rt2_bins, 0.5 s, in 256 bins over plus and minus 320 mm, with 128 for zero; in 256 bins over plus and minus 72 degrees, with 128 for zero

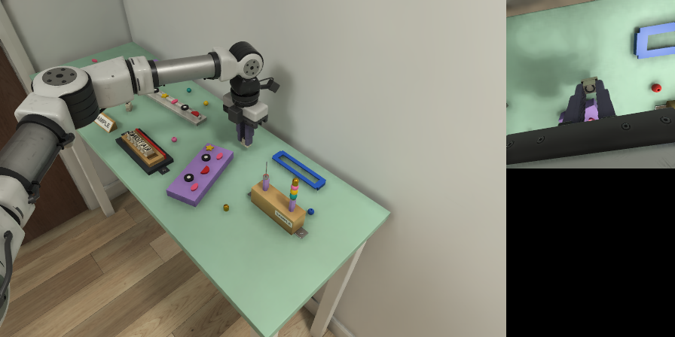R 870 -44 45, 0 0 -100, -28 -96 0, 17. Base. Camera 251 -358 629, 64 30 -71, 43 -90 1

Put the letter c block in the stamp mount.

0 105 157 142 124 124 189 255 128 128 128
